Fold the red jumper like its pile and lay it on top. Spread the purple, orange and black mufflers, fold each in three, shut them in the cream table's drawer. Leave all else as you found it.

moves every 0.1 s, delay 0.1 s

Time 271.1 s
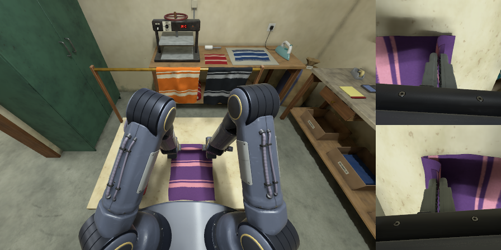C550 R529684356499587549501549413002e540557315 L479684356499587549499451587003e479557309 E500550

R500516480506500500500 L500516479506500500500e502517514
R500516480506500500500 L500516480506500500500
R500516481505500500500 L500516481505500500500
R499513485504500500500 L500513485504500500500
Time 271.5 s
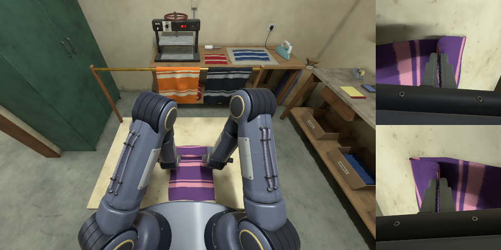C550 R530691348499583556501556417002e542566323 L480691347499583556499444583003e481565314 E500550

R499509489503500500500 L500509489
R499504494 L500504494501500499500
hold
L499500499
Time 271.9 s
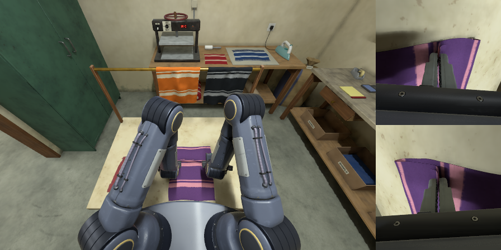C550 R529694344499581559501559419002e541571325 L480694344500581559499441581003e483569316 E500550

hold
R500499500500500500509 L500499500500500501509
R500498502 L500498502
R500497503500500500519 L500497503500500500519
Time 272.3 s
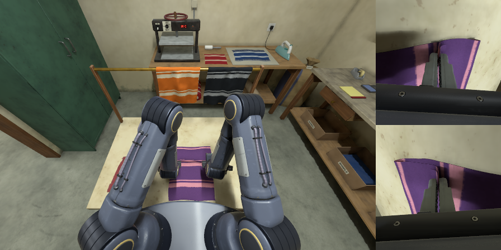C550 R530694345499581559501559419002e541570325 L480694344499581559499441581003e483568316 E500550

R500496504 L499496504
R500496504 L500496504
R500498499 L500498499
R500500493 L500500492
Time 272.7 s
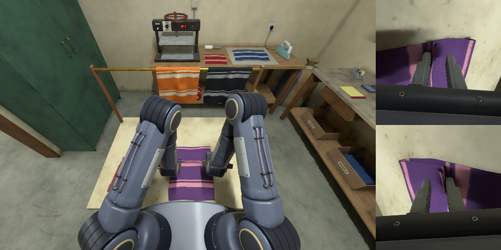C550 R530693346499581558501558419021e541569324 L480693346499581559499441581022e482567315 E500550

R499501486497500500500 L500501485497500500500
R499501481493500500500 L500501482494500500500
R500500479492500500500 L500500480492500500500
R500499479492500500500e503492495 L499500479491500500500
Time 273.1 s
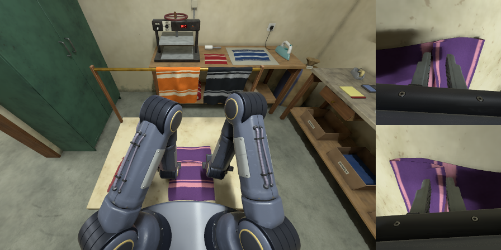C550 R530693339499585552501552415021e541567323 L480693339499585552499448585022e482565314 E500550

R500498478491500500500e503491494 L500498479491500500500
R500496479491500500508 L500496478491500500508
R500490479490500500500 L500490479490500500500
R500484479488500500523 L499483480488500500523
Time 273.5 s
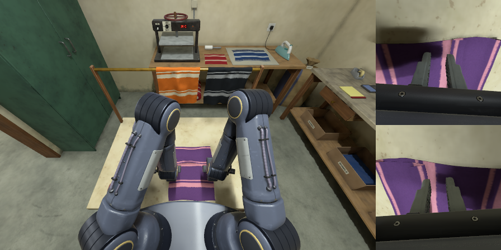C550 R530692331499592540501540408021e541561319 L480692330499592540499460592025e481560310 E500550

R500476477485500499500 L499476477485500500500
R500473474482500499526 L499474474483500500516
R499479473482500501500 L500480473483500500500
R498488476485500501500 L500488475484500500500
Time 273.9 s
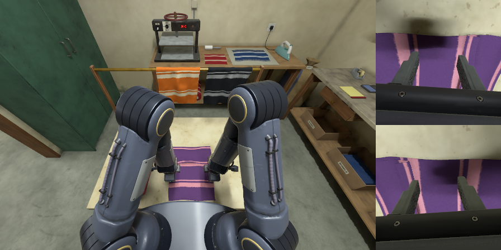C550 R530682320500599517501517401056e533546302 L480682320500598518499482598056e480547297 E500550

R500495485491500500500 L500495486490500500500
L500498495
hold
hold
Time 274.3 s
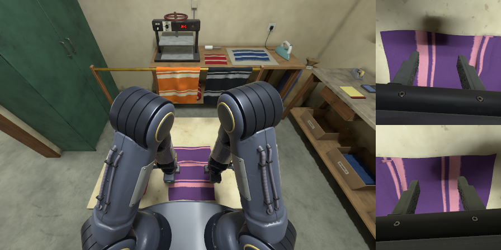C550 R530681317500600509501509400056e528545298 L480681316500600509499491600056e480546294 E500550

hold
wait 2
L500501500
hold
hold
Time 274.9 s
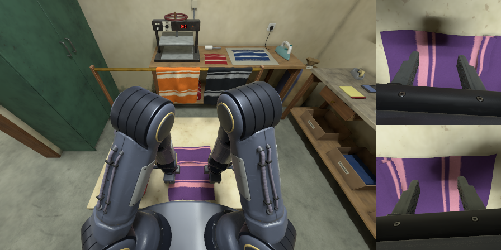C550 R530681317500600509501509400056e528545298 L480681316500600509499491600056e480546294 E500550

L500499499
hold
R499500504499500500492 L500500504499500500492
R498501514498500500500 L501501514498500500500
R497503525497500500478 L502503525497500500478
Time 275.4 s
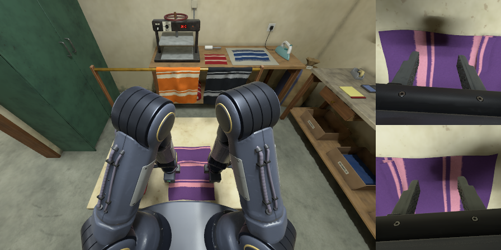C550 R530681320500600508501508400048e526546298 L480681319500600508499492600056e481547296 E500550

R497506533496500500500e475518509 L503506533496500500500e511515513
R497510537495500500488e476523514 L504509537495500500477e512520517
R496512537495500500500 L505512537495500500500e505522523
R496515535495500500494 L504515535495500500495e497523529
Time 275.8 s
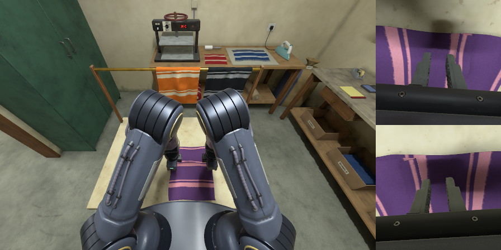C550 R528685334500600501501501400022e516555304 L482685334500600500499500600022e484554303 E500550

R496519534495500500500 L505519534495500500500e492526532
R497520529496500500500 L504520529496500500497e493526528
R498517521497500500500 L503517521498500500500e497522520
R498512511 L503513511499500500500e500516513
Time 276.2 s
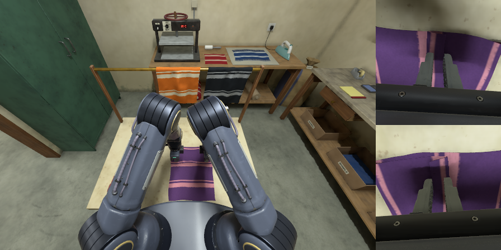C550 R527693347500600494501494400016e513567312 L483693346500600494499506600014e482565313 E500550

R499511503 L502511503
R500510500500500500497 L500509500
R500507500 L500507499
R500503500
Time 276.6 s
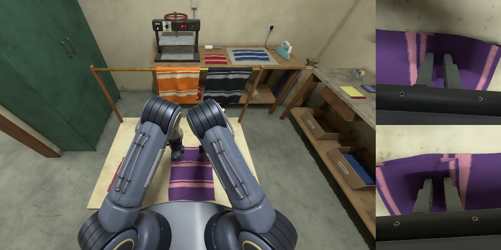C550 R526697348500600493501493400016e513571315 L484697348500600494499506600013e482569316 E500550

L500503499
R500501498501500500509 L500503499500500500508
R500502497 L500503498501500500500
R500501496501500500517 L500503496501500500516
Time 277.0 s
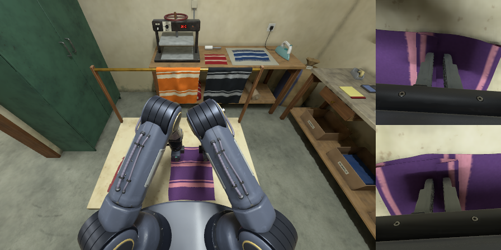C550 R526697348500600495501495400013e513571315 L484697348500600495499505600013e482568316 E500550

R500501494501500500500 L500503495501500500500
R500502494502500500515 L500503494502500500519
R500502494 L500503495
R500501494501500500508 L500503494500500500508
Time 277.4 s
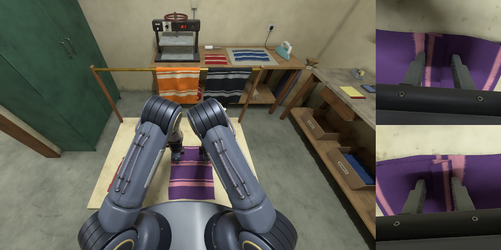C550 R526697347500600497501497400037e513569315 L484697347500600497499503600038e483567316 E500550

R500501493 L500503493500500500500
R500501494500500500508 L500503494500500500508
R500501493 L500503492
R500501494500500500508 L500503493499500500508
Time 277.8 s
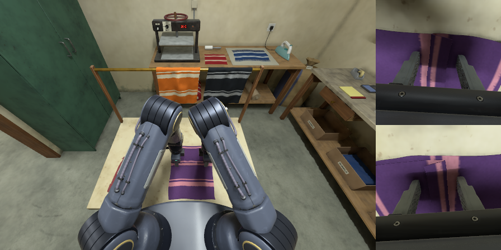C550 R526697345500600498501498400054e514568314 L484697345500600499499501600054e483567315 E500550

R500501492 L500503492499500500500
R500501494 L500503494
R500501494 L499502493
R500499495500500500500 L499500493499500500500
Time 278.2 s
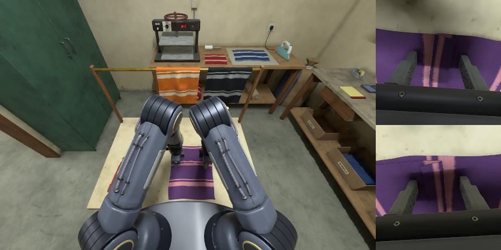C550 R526697343500600499501499400062e514567314 L484697343500600499499501600062e483566314 E500550

R500495496501500500500 L500497495500500500500
R500489497 L500490495501500500500
R500482495 L500483494
R500484494 L500484494
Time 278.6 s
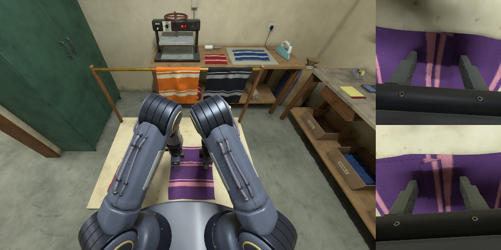C550 R526693341500600500501500400061e515563311 L484694341500600501499499600062e483562311 E500550

R500492496
R500498498500500500500 L500498499
hold
hold
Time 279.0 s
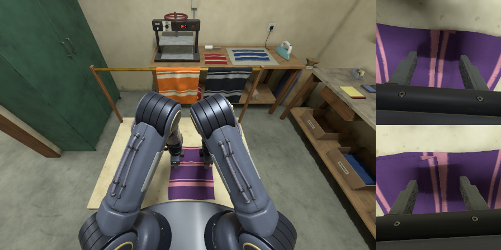C550 R526691341500600500501500400061e515561309 L484692340500600500499500600062e483561310 E500550

hold
hold
Le494500503
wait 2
L500499499
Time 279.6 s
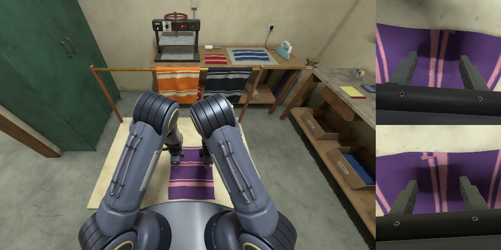C550 R526691341500600500501500400061e515561309 L484692340500600500499500600062e481560310 E500550

hold
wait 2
B492500500
B477499500
B461499500
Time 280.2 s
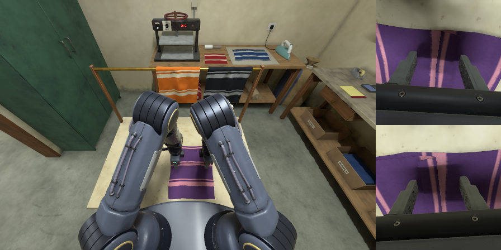C550 R526692339500600499501499400061e515561307 L484692339500600500499500600062e481560308 E500550

B454499500
R500499498 B456499500
B465499501
B480499501
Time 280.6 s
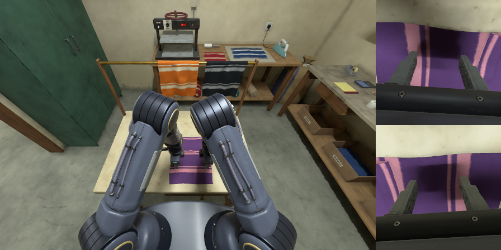C550 R526691341500600500501500400061e515562311 L484691341500600500499500600062e481560312 E500550

hold
hold
hold
hold
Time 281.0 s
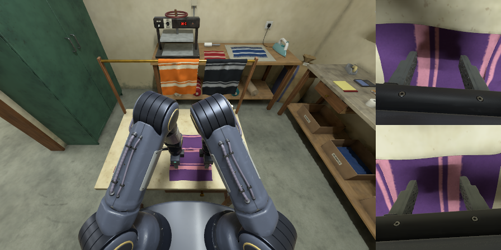C550 R526692341500600500501500400061e515562309 L484692340500600500499500600062e481560310 E500550

hold
hold
hold
R501501493 L498501493
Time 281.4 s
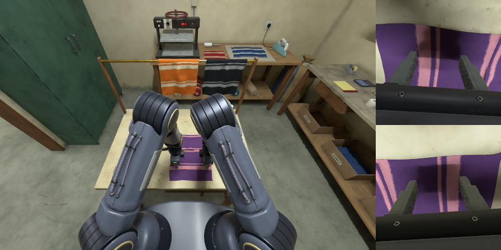C550 R526691341500600500501500400061e515561309 L484692340500600500499500600062e481560310 E500550

R502503486500500500497 L497503486500500500497
R504505479 L495505479
R505506475 L494506475
R505507473 L494507472
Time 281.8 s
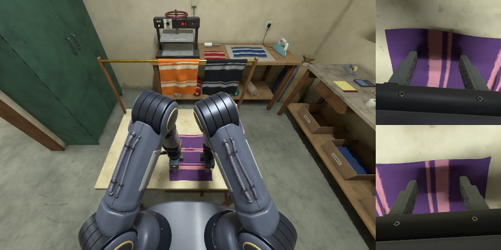C550 R528693333500600500501500400058e519560310 L482694333500600500499500600059e480560310 E500550

R504507475500500500497 L494506474500500500497
R504506480 L495505479
R503504485 L496504485
R501505492 L498505492
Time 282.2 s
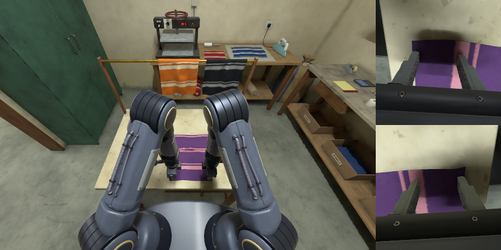C550 R530696325500600500501500400055e524560313 L480696324500600500499500600056e479560311 E500550

R500507496 L499507496
R500506499 L500505499
R500502499500500500494 L500502500500501500492
R500502500
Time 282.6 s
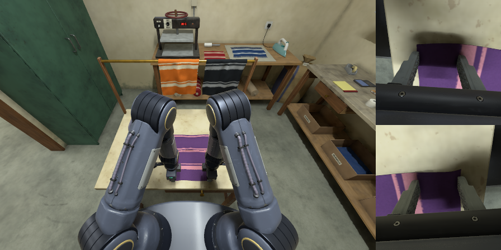C550 R530698324500600500501500400055e525561315 L480698323500600500499500600056e479561313 E500550

R500502501500500500490 L500502501500500500490
R500502502500500500492 L500502503
R500502503500500500490 L500502504500500500490
R500502504 L500502504
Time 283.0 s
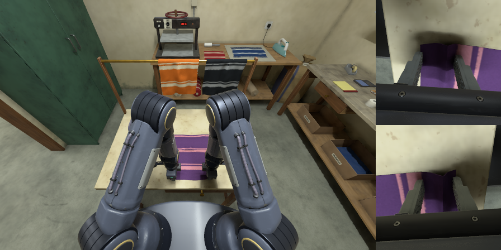C550 R530698325500600500501500400036e525561315 L480698325500600500499500600037e479562313 E500550

R500502504500500500493 L499502503500500500491
R500502504 L500502504
R500502504500500500493 L500502504500499500494
R500502504 L500502505
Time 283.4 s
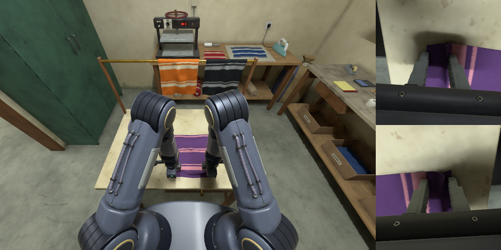C550 R530698327500600500501500400022e524562315 L480698326500600499499501600023e479562313 E500550

R500502504501500500494 L499502504501500500493
R500502505 L499502504
R500502505500500500492 L499502504500500500492
R500502504 L499502505
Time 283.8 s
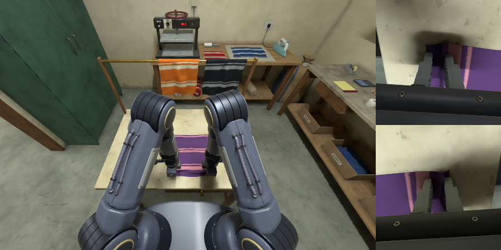C550 R529698328500600500501500400011e524562315 L480697327500600500499500600012e479562313 E500550

R500502504500500500495 L500503503500500500495
R500502505501500500495 L500502504501500500495
R501503505 L500502504
R501502505 L500502504
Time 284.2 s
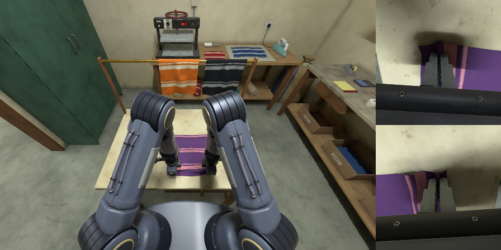C550 R529698330500600500501500400003e523562315 L480698329500600500499500600002e478562314 E500550

R500502505 L500502504
R500502503500500500500e495504501
hold
hold
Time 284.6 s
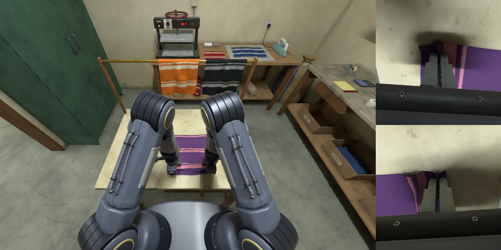C550 R529698331500600500501500400003e522563315 L480698330500600500499500600002e478562314 E500550

hold
hold
R500493502502500500500 L500494503502500500500
R500482505503500500500 L500484507503500500500
R500471509504500500500 L500472511505500500500
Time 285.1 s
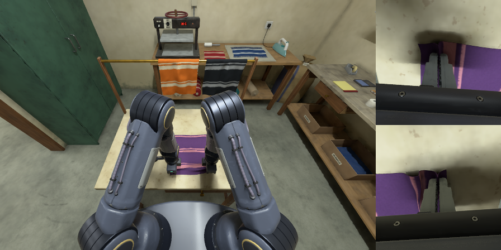C550 R529694332500600502501502400003e522560311 L480695331500600502499498600002e478560311 E500550

R500464512505500500500 L499466514506500500500
R500462515505500500500 L499464519506500500500
R500464517505500500500 L500466522505500500500e499482479
R500467522505500499500 L500468525504500500500
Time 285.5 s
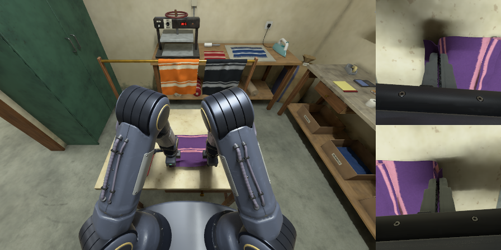C550 R529679338499600509501509400003e520550300 L480680340500599510499490599002e477550302 E500550

R501468525505500499500e492491481 L500469526504500500500
R500468529505500500500e494493485 L500470528505500500500
R500470529505500500500e496495490 L500471528505500500500
R500470529505500500500e498496492 L500470528505500500500
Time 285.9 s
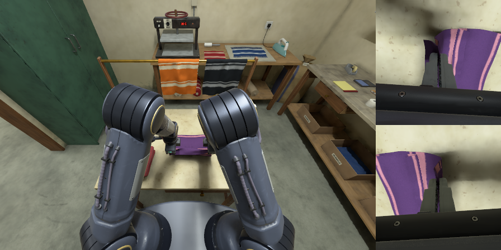C550 R529666350500599516501516401003e518546293 L479667351500599516499484599002e475545297 E500550

R500469529505500500500e499497494 L500469528505500500500
R500469529505500500500 L500469528505500501500
R500469529505500500500 L500470528506500501500
R500469530505500500500 L500470529506500500500
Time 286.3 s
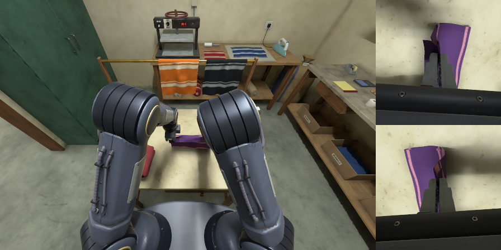C550 R529653363500597523501523403003e518545291 L479655364500597524499476597002e474543293 E500550

R500469530505500500500 L500470529505500500500
R500469529506500500500 L500470529505499500500
R501470528506500500500e499502502 L500470528505500500500
R501468528505500500500 L500468527506500500500
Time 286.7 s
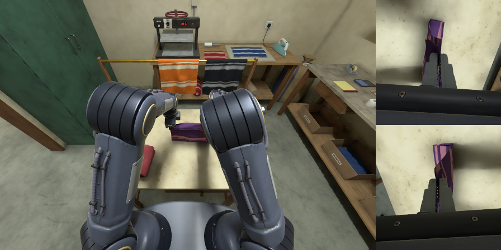C550 R529639376500595530501530405003e519544291 L479641377500595530499470595002e472542293 E500550

R500468525505500500500 L500469524506500500500e501500500
R500466523506500500500 L501467522506500500500e501500499
R500466520506500500500 L500466519505500500500e499499499
R500463518505500500500 L500463517505500500500e498498498
